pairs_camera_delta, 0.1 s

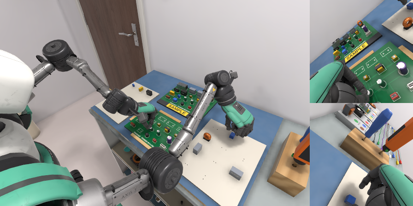R 304 105 581, 9 76 64, 71 40 -58, 21, tips 15 21 124, 15 71 125, 7 44 74, -10 40 66, -21 39 59. L -22 93 653, 11 76 64, -69 52 -51, 0, tips 15 -36 125, 17 -47 124, 6 -44 74, -10 -40 66, -21 -39 60. Base. Camera 551, -10 -76 -64

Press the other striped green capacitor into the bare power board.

R: position x=+1 y=+0 z=+1 grip=+1 thumb thumb_x=+0 thumb_y=+0 thumb_z=+0 index index_x=+0 index_y=+0 index_z=+0 middle middle_x=+0 middle_y=+0 middle_z=+0 ring ring_x=+0 ring_y=+0 ring_z=+0 little little_x=+1 little_y=+0 little_z=+0 | L: position x=+2 y=+1 z=+5 rotation rx=+0.0 ry=-0.2 rz=+0.1 thumb thumb_x=+1 thumb_y=-8 thumb_z=-2 index index_x=+0 index_y=-1 index_z=+1 middle middle_x=+0 middle_y=+0 middle_z=-2 ring ring_x=+0 ring_y=+0 ring_z=-1 little little_x=+0 little_y=+0 little_z=-1 | base forward=+0 left=+0 turn_left=+0.0
